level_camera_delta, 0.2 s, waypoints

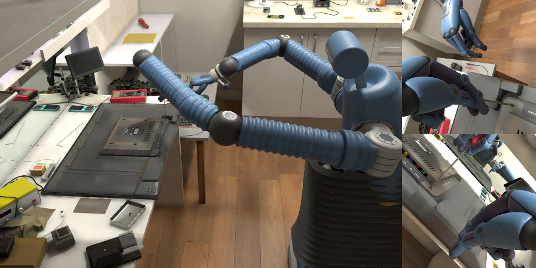R -60 865 1712, -35 94 -1, -94 -35 -4, 1, tips 16 30 144, 15 57 142, 6 35 82, -9 31 70. L -201 783 1596, -16 98 11, -61 -1 -79, 0, tips 17 -51 142, 24 -37 140, 7 -47 143, -9 -36 58. Camera 952, -1 52 85, 100 3 0

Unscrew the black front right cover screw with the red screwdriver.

R500501500500500500501t500498500i500500500m500501501r500500499 L500502500500493500500t501476491i494510495m498521489r500500501
